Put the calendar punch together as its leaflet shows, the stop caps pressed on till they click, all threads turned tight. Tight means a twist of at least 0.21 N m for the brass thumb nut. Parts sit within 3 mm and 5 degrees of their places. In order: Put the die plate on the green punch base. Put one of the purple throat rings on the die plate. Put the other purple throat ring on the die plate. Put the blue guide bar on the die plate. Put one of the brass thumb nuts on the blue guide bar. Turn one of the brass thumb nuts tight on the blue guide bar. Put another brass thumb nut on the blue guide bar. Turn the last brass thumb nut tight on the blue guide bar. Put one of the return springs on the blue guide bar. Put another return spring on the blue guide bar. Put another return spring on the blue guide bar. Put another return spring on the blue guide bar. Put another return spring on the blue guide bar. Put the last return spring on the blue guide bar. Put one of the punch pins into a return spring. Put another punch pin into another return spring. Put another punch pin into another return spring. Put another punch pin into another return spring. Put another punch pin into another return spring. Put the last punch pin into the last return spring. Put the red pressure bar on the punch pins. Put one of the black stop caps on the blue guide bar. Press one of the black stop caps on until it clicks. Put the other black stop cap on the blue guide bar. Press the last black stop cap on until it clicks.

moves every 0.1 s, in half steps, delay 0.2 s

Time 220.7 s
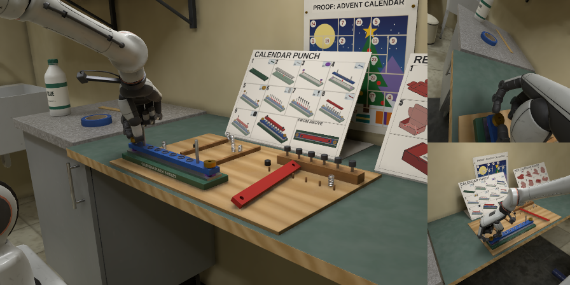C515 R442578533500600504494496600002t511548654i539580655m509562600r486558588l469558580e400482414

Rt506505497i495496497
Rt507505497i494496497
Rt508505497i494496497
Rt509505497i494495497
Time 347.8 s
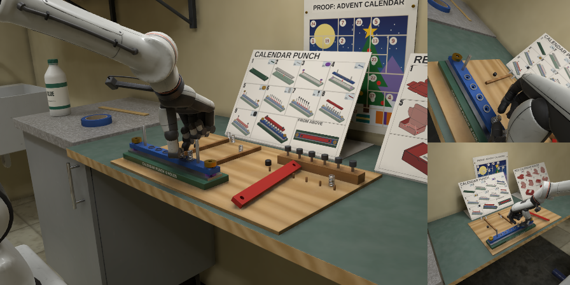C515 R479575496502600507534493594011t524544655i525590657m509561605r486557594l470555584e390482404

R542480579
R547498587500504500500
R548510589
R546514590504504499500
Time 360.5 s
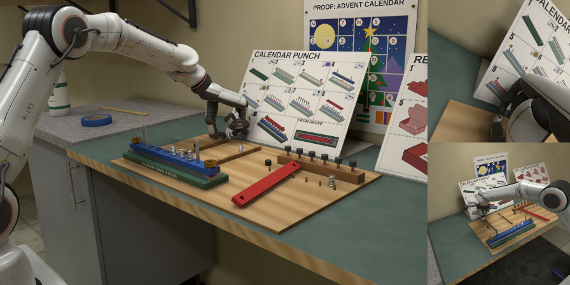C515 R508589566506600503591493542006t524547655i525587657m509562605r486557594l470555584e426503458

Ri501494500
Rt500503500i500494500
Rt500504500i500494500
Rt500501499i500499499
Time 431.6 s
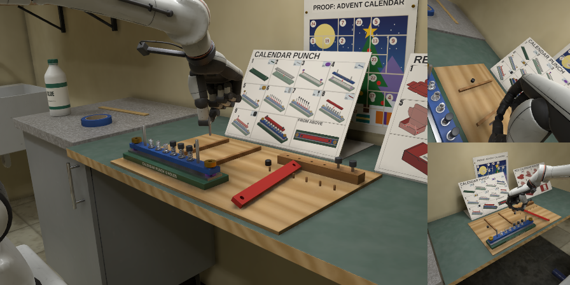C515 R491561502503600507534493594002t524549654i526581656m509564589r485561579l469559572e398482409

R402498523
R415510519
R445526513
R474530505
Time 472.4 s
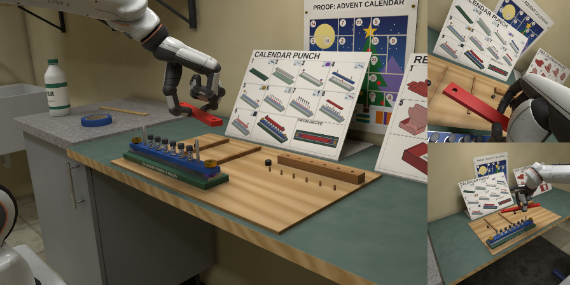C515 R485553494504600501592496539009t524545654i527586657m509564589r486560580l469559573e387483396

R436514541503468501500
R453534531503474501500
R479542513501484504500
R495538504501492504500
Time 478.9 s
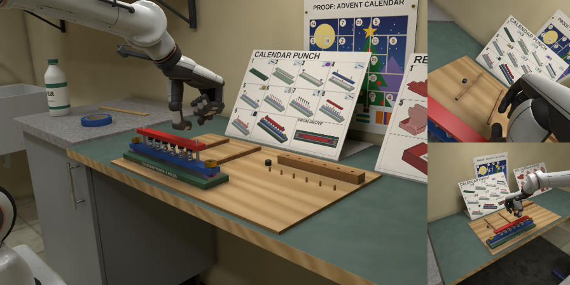C515 R492566504503600503568496573012t524542654i525590656m509561605r486557593l469556584e396482408

R607532497502484499500
R607532497501484497500
R602538496501486497500
R596544497502488499500
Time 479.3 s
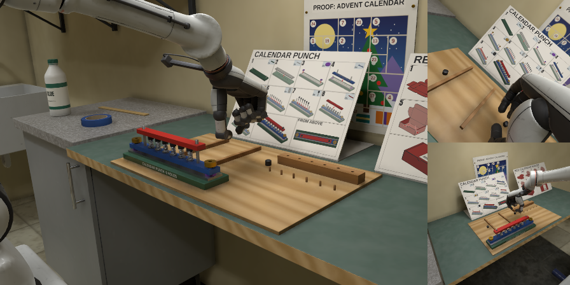C515 R516573504501600503558497582013t524542655i524591657m509562605r486557593l469556584e415484419

R565550499502492499500
R535548498501496497500
R513530500
hold
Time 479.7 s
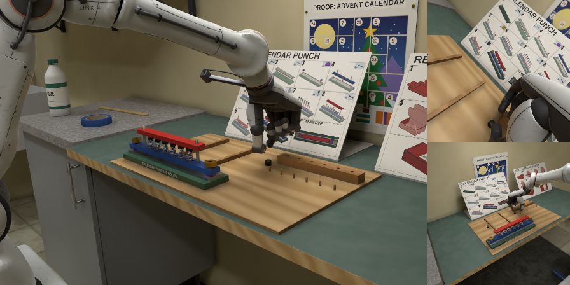C515 R531582504500600503552497586013t524542655i524591657m509562605r486557593l469556584e429489425

hold
hold
hold
hold
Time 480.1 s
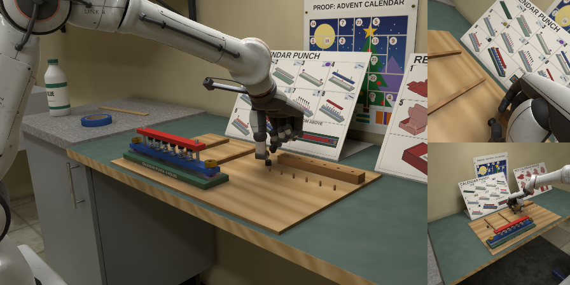C515 R532585504502600504552496586013t524542655i524591657m509562605r486557593l469556584e431490425

hold
R497498499
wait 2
R497510499
R498522501
R500528500
R499524498
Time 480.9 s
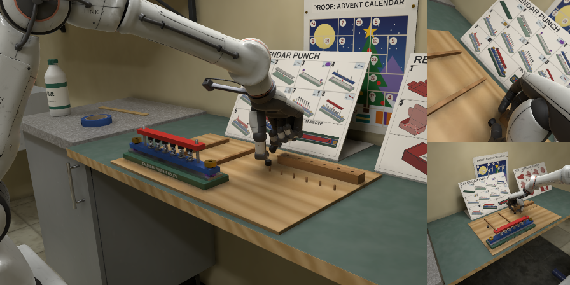C515 R532586504502600503552496585013t524542655i524591657m509562605r486557593l469556584e431490426

R497514497
hold
hold
hold
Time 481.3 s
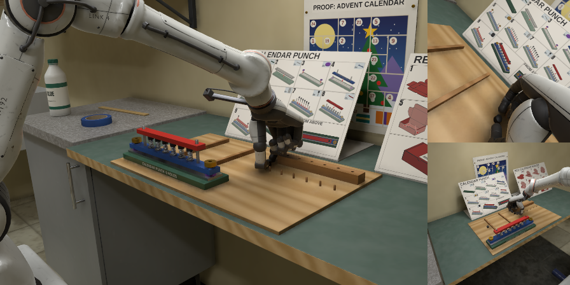C515 R532591504502600504552496585013t524542655i524591657m509562605r486557593l469556584e432491426

Rt500504500i500497500
Rt500506500i501495500
Ri501495500
Ri501495500
Ri500495500
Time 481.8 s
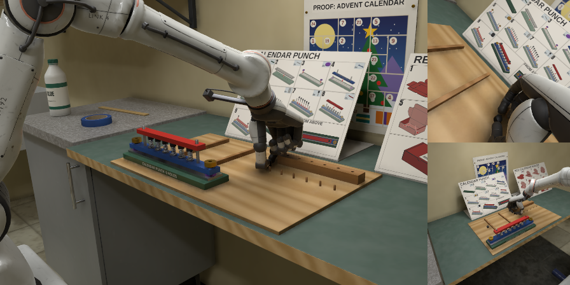C515 R532591504502600504552496585006t524547655i525587657m509561605r486557593l469556584e432491426

Rt500502500i500495500
Rt500503500i500495500
Rt500500499i500498499
Rt501503497i501496497m500500497r500500498l501500498
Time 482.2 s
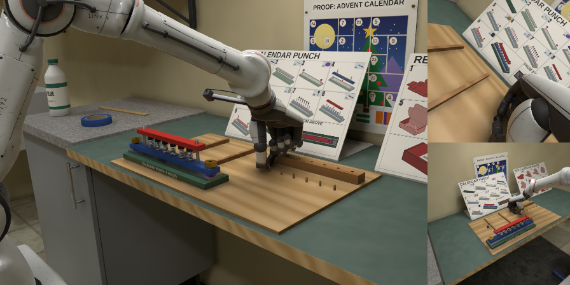C515 R532591504502600504552496585003t524548655i525583657m509561605r486557593l469556584e432491426

Rt501507496i502493495m500499495r500500496l501501496
Rt501508497i502492496r500500496
Rt501508497m500500495r500500496l501501496
Rm500500495r500500496l501501497
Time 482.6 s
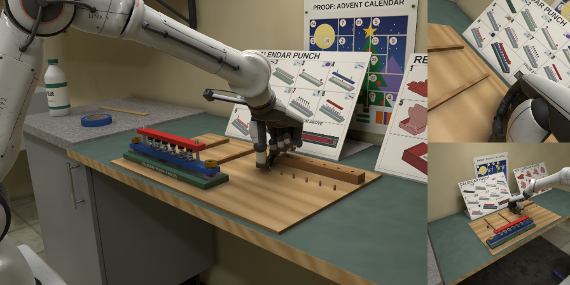C515 R532591504502600504552496585000t525549653i526581656m509561601r486557590l470556581e432491426

Rr500501496l501501497
Ri501492497m500500496r500501496l500501497
R497494499m500500496r500501496l500500497
R490476495m500500496r499501496l500501497
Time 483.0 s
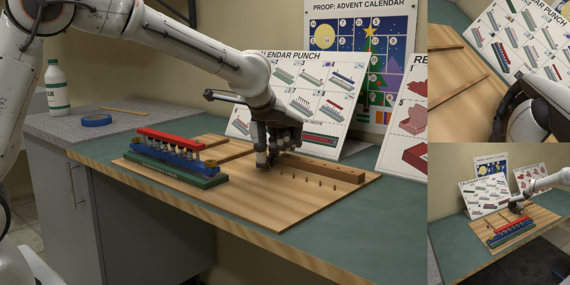C515 R532591504502600504552496585000t525550653i527581656m509561596r486558586l470558578e432491426

R477454489m500501496r499501496l500501497
R452440476
R429442465m500502498r500502498l500501498
R417444461
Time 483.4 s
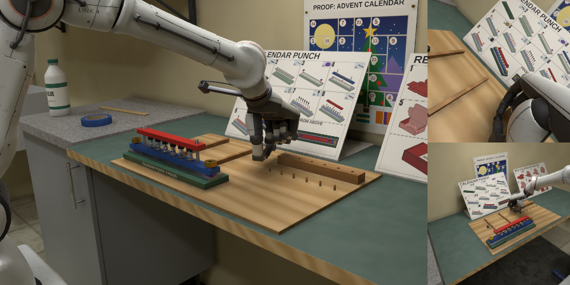C515 R526583501502600504552496585001t525549654i526581656m509562591r486559581l469559573e425487423

R415448462
R414450460
R414450460
R414454460
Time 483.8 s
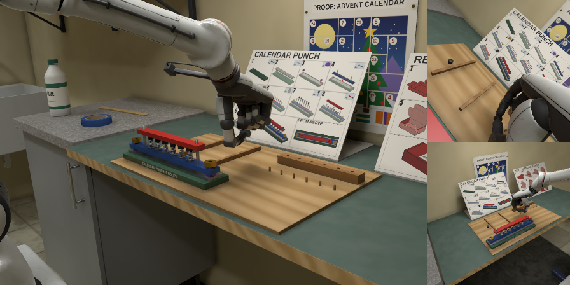C515 R508571493503600504552495585001t525549654i526581656m509563590r486560580l469560572e405482413

R417460461
R433484470
R455504480
R480512490
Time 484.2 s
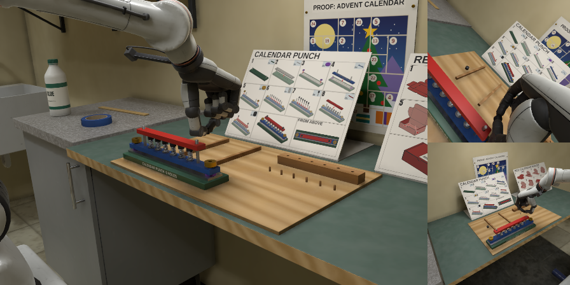C515 R491563485504600505552494585001t525549654i526581656m509563590r486560580l469560572e387482403

hold
R500500500
hold
R500500500
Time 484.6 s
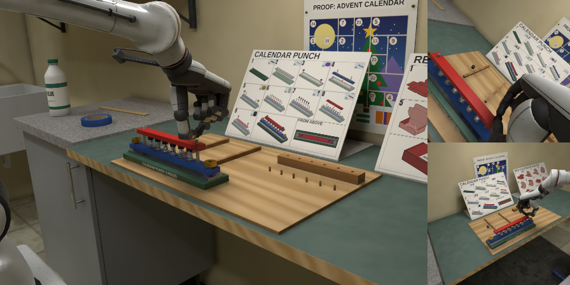C515 R488565483502600504552496585001t525549654i526581656m509563590r486560580l469560572e385483402

R500508500
R499516498
R499512498
hold
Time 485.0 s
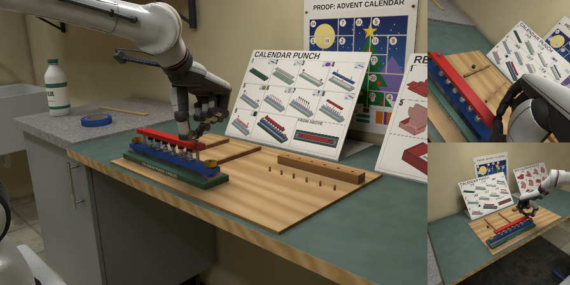C515 R488567483502600504552496586001t525549654i526581656m509563590r486560580l469560572e386483402

hold
hold
R499502498
R499506498
hold
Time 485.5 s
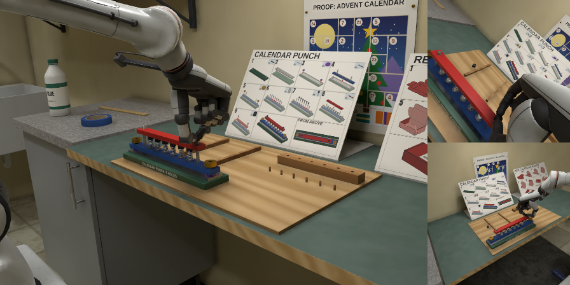C515 R488567483502600504552496585001t525549654i526581656m509563590r486560580l469560572e386483402

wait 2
Rt501504499i501496498
Rt500500499i500499500
Rt500499500i500501500
Rt500498500i500501500
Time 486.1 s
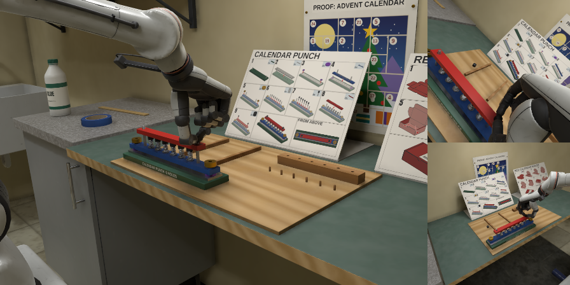C515 R488568483502600504552496586002t525549654i526582657m509563590r486560580l469560572e386483403

Rt500498500i500502500
Rt500497500i499502500
Rt500495500i499507499m500499506r500500504l501498504
Rt500497501m500499508r500498505l500498504
